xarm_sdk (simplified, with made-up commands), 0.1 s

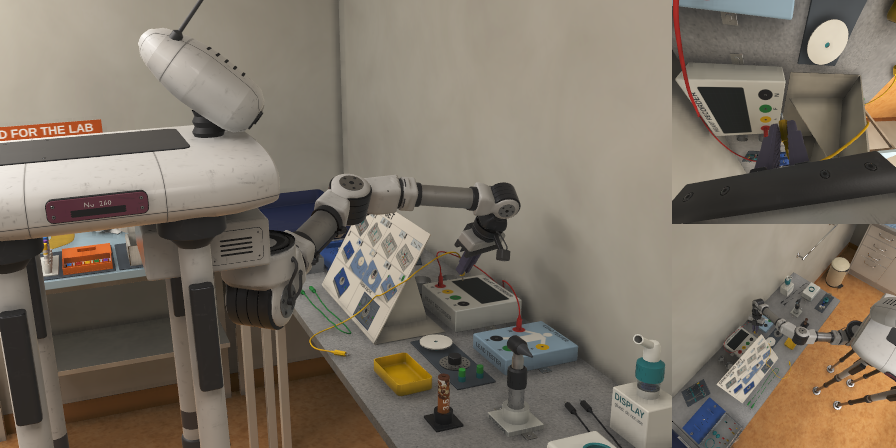R 815 314 173, -17 48 -86, -95 -31 1, 11. Base. Camera -28 -1261 836, 30 91 -29, 95 -32 -3
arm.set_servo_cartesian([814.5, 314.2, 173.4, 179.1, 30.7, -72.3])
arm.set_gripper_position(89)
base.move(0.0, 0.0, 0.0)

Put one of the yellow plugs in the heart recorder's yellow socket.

arm.set_servo_cartesian([833.5, 371.1, 162.4, 179.2, 37.8, -72.3])
arm.set_gripper_position(4)
base.move(-0.1, 0.0, 0.0)
